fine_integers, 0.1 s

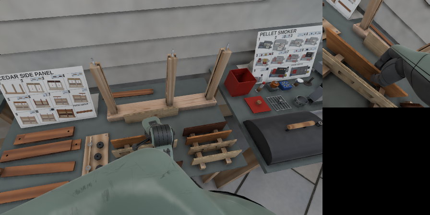R 171 400 752, -1 -1 -100, 17 99 -1, 5, tips 20 44 149, 27 68 150, 5 66 149, -16 64 145. Base. Head 63 54. Camera 63 65 1470, 27 53 -81, 89 -45 0
17117,39971,75152,-2660,-31215,211,455,1952,4350,14897,2660,6844,14960,525,6587,14942,-1562,6391,14529,0,0,0,10991,9382

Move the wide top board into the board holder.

17118,39994,75229,-2657,-31204,205,747,1954,4210,14900,2660,6975,14958,526,6715,14943,-1562,6591,14529,0,0,0,10977,9384
